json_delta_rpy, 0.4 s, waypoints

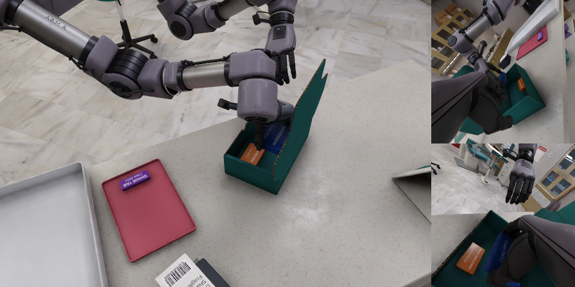R 606 -47 874, 0 0 -100, 8 100 0, 81, tips 15 1 125, 25 96 126, 5 97 125, -15 97 122, -37 92 108. L 567 137 904, 32 -19 -93, -8 97 -23, 31, tips 15 -24 124, 22 -70 126, 5 -69 126, -13 -70 122, -33 -70 110. Base. Camera 775 -590 1487, -34 56 -75, 89 45 -6

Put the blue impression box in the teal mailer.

{"right": {"position": {"x": 7.7, "y": -3.3, "z": -71.9}, "rotation": {"roll": 0.0, "pitch": 0.0, "yaw": 0.5}, "grip": 0.69, "thumb": {"thumb_x": 0.1, "thumb_y": 16.8, "thumb_z": 0.9}, "index": {"index_x": 0.2, "index_y": -6.1, "index_z": 0.6}, "middle": {"middle_x": 0.0, "middle_y": -6.2, "middle_z": 0.0}, "ring": {"ring_x": 0.2, "ring_y": -3.0, "ring_z": -0.2}, "little": {"little_x": -0.2, "little_y": 0.0, "little_z": 0.0}}, "left": {"position": {"x": 0.1, "y": -0.2, "z": 0.0}, "thumb": {"thumb_x": 0.0, "thumb_y": 0.3, "thumb_z": 0.1}, "index": {"index_x": 0.3, "index_y": 0.1, "index_z": 0.1}, "middle": {"middle_x": 0.0, "middle_y": 0.1, "middle_z": 0.0}, "ring": {"ring_x": -0.5, "ring_y": 0.0, "ring_z": 0.0}, "little": {"little_x": 0.4, "little_y": -0.2, "little_z": 0.0}}, "base": {"forward": 0.1, "left": 0.1, "turn_left": 0.0}}
